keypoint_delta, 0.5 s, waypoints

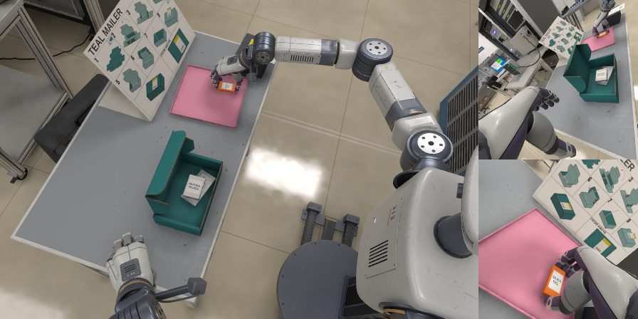R 25 974 773, 0 100 0, -98 0 17, 56, tips 15 10 124, 21 80 125, 4 81 125, -12 74 122, -28 76 109. L -147 770 126, -5 99 10, 40 11 -91, 86, tips 15 4 124, 21 -98 125, 4 -97 125, -12 -98 121, -28 -98 106. Base. Camera 994, 6 89 44, 100 -7 0

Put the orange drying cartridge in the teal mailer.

R502444465485500501515500497t501512499i500492499m500496499r500500500l500500500 L500500500499499504502500496t500500500i500500500m500500500r500499500l500501500
